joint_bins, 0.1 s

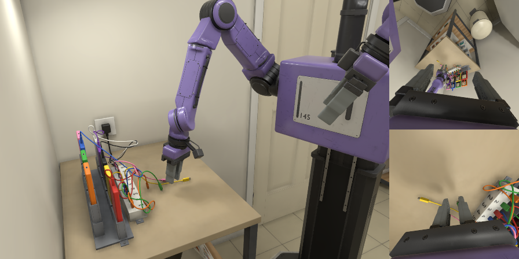R joints 145 12 -6 121 -38 -20 108, 442 -339 842, 13 -14 -98, 96 28 9, 23. L joints 152 61 67 129 -22 -81 18, 348 99 1157, 17 -48 -86, 94 34 0, 94. Torso joints 713. Base. Camera 926 333 1343, -61 -70 -37, -74 67 -3

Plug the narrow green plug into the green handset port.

121 141 135 116 131 108 108 62 128 128 128 128 128 128 128 255 128 128 128 128
